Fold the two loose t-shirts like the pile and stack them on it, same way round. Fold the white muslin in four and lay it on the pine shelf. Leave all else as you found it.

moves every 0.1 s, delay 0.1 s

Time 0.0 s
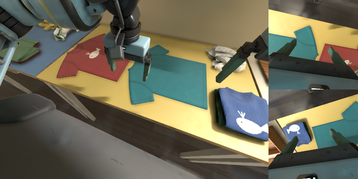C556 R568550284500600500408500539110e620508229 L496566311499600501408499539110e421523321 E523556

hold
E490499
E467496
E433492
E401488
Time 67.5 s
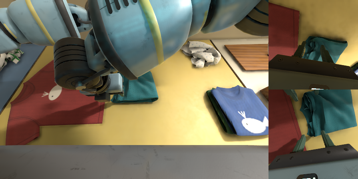C558 R482586297512596526599487502054e548506290 L482587327512599488599488504051e411530293 E500558

R500500500
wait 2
R500502500 L500502500
R499505501 L500505500
R499508501 L499508500
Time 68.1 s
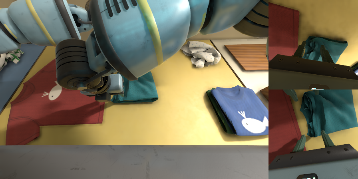C558 R482587297512596526599487502054e548507290 L482588327512599488599488504051e411531294 E500558

R500509501 L499509500
R500510500 L500510500
R499510500 L500510500
R499510501 L500510500
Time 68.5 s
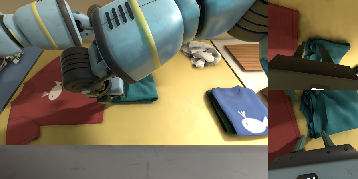C558 R482592297512596526599487502054e546510291 L482592327512599488599488504051e410533294 E500558

R499509501 L499509500
R500508501 L500508500
R500506501 L500506500
hold
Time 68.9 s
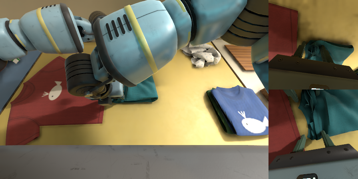C558 R481595298512596526599487502054e546511292 L482595327512599488599488504051e410534294 E500558

R500501500
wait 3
L500501500
L500502500
hold
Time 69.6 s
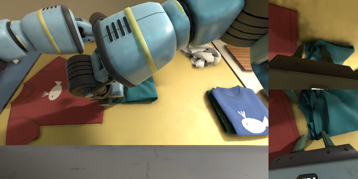C558 R481595298512596526599487502054e545512292 L482596327512599488599488504051e410535294 E500558

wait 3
R500501500 L500501500
R500502500
L500502500
hold
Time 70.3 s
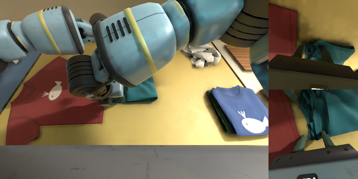C558 R481596298512596526599487502054e545512292 L482597327512599488599488504051e410535294 E500558

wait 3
R500501500
L500501500
R500501500
hold
hold
R501501500500500500495 L501502500500500500497
R502501500500500500491 L502502500500500500493
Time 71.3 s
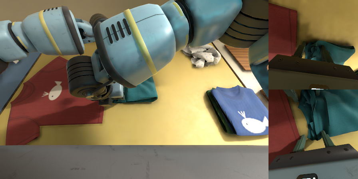C558 R481596298512596526599487502054e545512292 L482597327512599488599488504051e410535294 E500558

R503501500 L502501500
R503500501500500500493 L502501501500500501493
R503500501 L503502501
R502501501500500500496 L502502500500500500497e503497501
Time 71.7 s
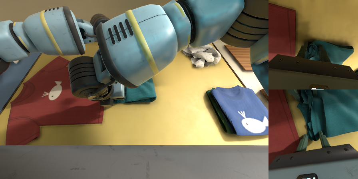C558 R483596298512596526599487502038e546512292 L483597327512599488599488504037e412535294 E500558

R502501500 L502502500
R502500500500500500495 L503502500500500500494
R503500500 L503502500
R503501500500500500495 L502503500499500501496
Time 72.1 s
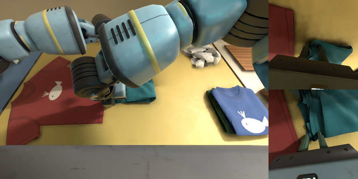C558 R484596298512596526599487502029e547512292 L484597328513598488599488504028e412535294 E500558

R503501501 L503503500
R503501501500500501496 L503503500500500501495
R503501500 L503503500500500500500
R502501500500500500495 L502503500500500500495
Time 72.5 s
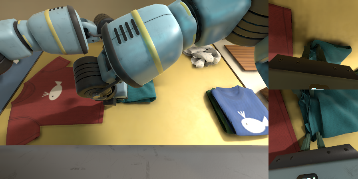C558 R485597298512596526599487502021e548512293 L485597328512599488599488504020e414535295 E500558

R502501501 L503503500
R503501501500500500494e501497499 L503504500500500500495
R504502500 L503504500
R503502500500500500495 L503504500500500500494
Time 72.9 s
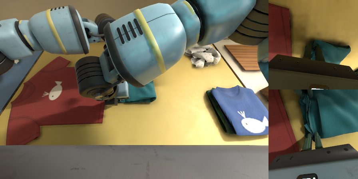C558 R486596298512596526599487502011e549511292 L486597328512599488599488504013e414535295 E500558

R503502501499500500495 L504504500499500501494
R503502500 L504504500
R503502500 L503504500500500500500
R503502500 L502504500
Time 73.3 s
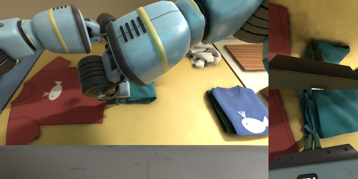C558 R487596298511596526599488502006e550510292 L488597328512599488599489504008e416535295 E500558

R502503501500500499490
hold
R501502500
hold
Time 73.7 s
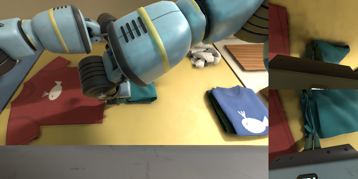C558 R487596298512596526599487502005e550510292 L488597328512599488599488504008e416535295 E500558

hold
R501500500 L501501500
R501497500 L501498500
R502493500500500501500 L501494500500501500500
R502490500 L501491500
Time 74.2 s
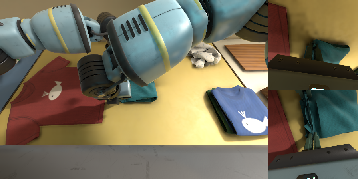C558 R488594298512596526599488502004e551509292 L488595327512599488599488504007e416534295 E500558

R502488500 L501488500
R501488500 L501486500500501501500
R501487500500500501500 L501485501
R502487500 L501486501
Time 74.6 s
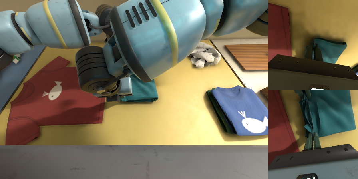C558 R488590298511596526599488502004e553507292 L488590327511599488599489503007e416532295 E500558

R502488500 L500487500
R501490499 L500488500500501500500
R501491499 L500491500
R501493500 L501493500
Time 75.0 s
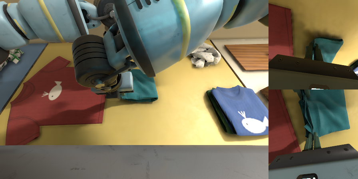C558 R489584297510596526599489502004e556504291 L488584327511599488599489502007e417529295 E500558

R501496501500501501500 L501496500
hold
R500500500500500500500
hold
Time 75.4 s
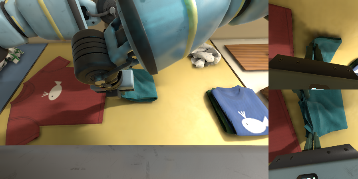C558 R489583298510596526599490502004e556504290 L489583327511599488599489502007e417528295 E500558

L500499500
R500495500 L500494500
R501489500500500501500 L500489500501500501500
R501485499 L500486499
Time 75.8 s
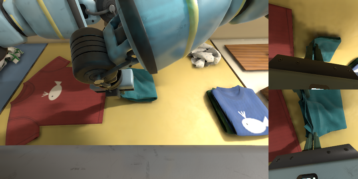C558 R489582298509596526599490502004e556503290 L489582327511599488599489502007e417528295 E500558

R501483499500499501500 L501484499500500501500
R501481500 L501482500499499501500
R501480500500499501500 L500480500
R502479499499499501500e512500501 L500478499500498502500
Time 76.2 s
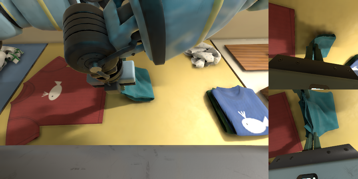C558 R490573297507596526600492503004e560499289 L489573327509599488600491503007e418523295 E500558

R503477499500497501500e513501501 L500476499500497502500
R504475499500496502500e514497499 L500474498500495502500
R505474498500494502500e515498499 L498474497500494502500
R506474499499492501500e516503501 L497473497500492501500
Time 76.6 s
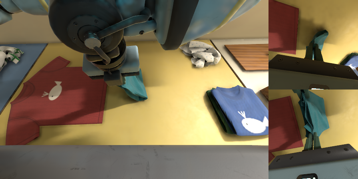C558 R491562297503596527599494509004e566499289 L489562326507599489599494509007e419517294 E500558

R507476499499490501500e516502500 L497475497499490501500
R507478499500489501500e516498498 L497478497499489501500
R508481499500489501500 L497481496499489502500
R508485499500489501500 L496485495500489502500
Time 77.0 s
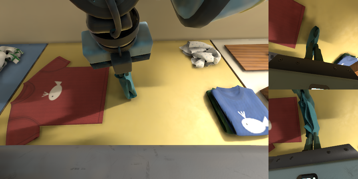C558 R494554296498597526597496523004e572499288 L487554325507599489597496523007e419512292 E500558

R507488500499488501500 L496488495500488501500
R507490500499488501500 L496490494499488501500
R508492500499488501500 L496491494499488501500
R508492500500487501500 L497493494499488501500e494491494
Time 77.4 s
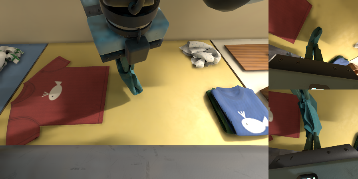C558 R497549296492597524592497539004e578500288 L486548323507599490592498540007e417509290 E500558

R508494500500487501500 L497494494499487501500
R508495500499487501500 L497494493499487501500
R508495500499487501500 L497495493500487500500
R508496501500487500500 L497496493500487500500
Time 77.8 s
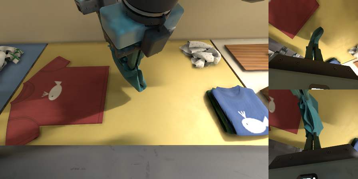C558 R501545296485597521581499559004e586503287 L484545319508599491581499559007e414504288 E500558

R507496501500487500500 L497496493499487501500
R507497501500487500500 L498496493499488501500
R507497501500487500500 L499497492500488500500
R507498501499488500500 L499498491500488500500
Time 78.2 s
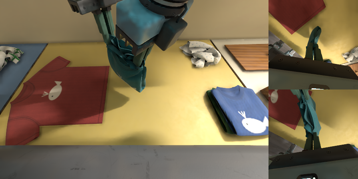C558 R504544297482597518568499573004e591506287 L483544316509599492568500573007e411502286 E500558

R507498501499488500500 L499498491499488500500
R507498501500488501500 L500498492499488500500
R506498502500489501500 L501498493500489500500
R506499502500489500500 L501498492500489500500
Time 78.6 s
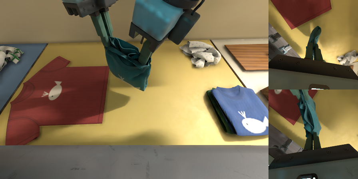C558 R507543297478597514554500584004e595509287 L483543313510599493554500584007e409501284 E500558

R506499501500489500500 L500499492500489500500
R505499501500490500500e507502498 L500499493500490500500
R505500501500490500500 L500499493500491500500e496499498
R505500502500491500500 L500499493499491500500e496503500
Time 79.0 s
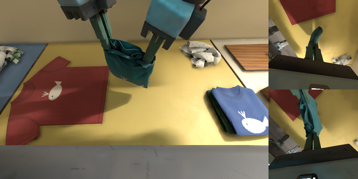C558 R510543298476596511541500591004e597511286 L483543309511599495541500591007e407499283 E500558

R505500501500492500500 L500500494499491500500e497504501
R504499501500492499500 L501499494500492500500e499501500
R504499501500492499500 L501499494500493500500
R504499501500493500500 L500499495500494500500
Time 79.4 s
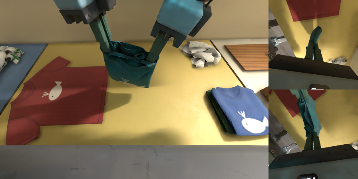C558 R511543298476597508531500595004e599512286 L484543307512599496531500595007e406500283 E500558

R503499501500494500500 L500500496500494500500
R503500501500495500500 L500500496500494500500
R503500501500495500500 L500499497500495500500
L500499498
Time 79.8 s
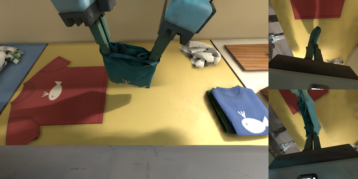C558 R513542299475597506522500598004e600514286 L484542305512599498521500598007e405499281 E500558

hold
hold
hold
hold
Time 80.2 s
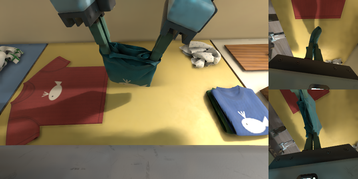C558 R513542299475597506521500598004e600514286 L484542305512599498521500598007e405499281 E500558

hold
hold
hold
hold
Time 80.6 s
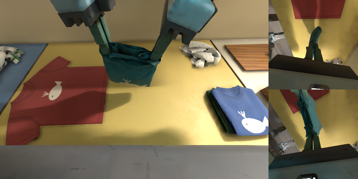C558 R513542299475597506521500598004e600514286 L484542305512599498521500598007e405499281 E500558

hold
hold
hold
hold
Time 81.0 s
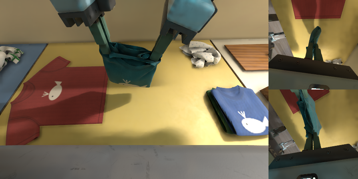C558 R513542299475597506521500598004e600514286 L484542305512599498521500598007e405499281 E500558

B500498500
B499496501
B498493502
B497490503
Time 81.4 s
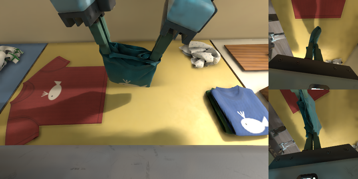C558 R513542299475597506521500598004e600514286 L484542305512599497521500598007e405499281 E500558

B496488504
B495486504
B494483505
B494480506
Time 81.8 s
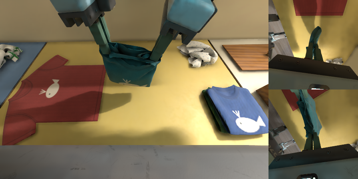C558 R513542299475597506521500598004e600514286 L484542305512599497521500598007e406499281 E500558

L501500500 B494478507
B493476507
B492474507
R500500499 B491471508
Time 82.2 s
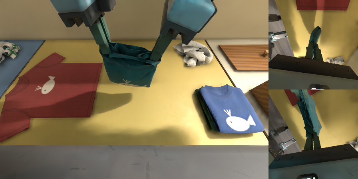C558 R513542299475597506521500598004e599514286 L484542305512599497521500598007e404499282 E500558

B491469509
B490468510
B490467510
B490466510
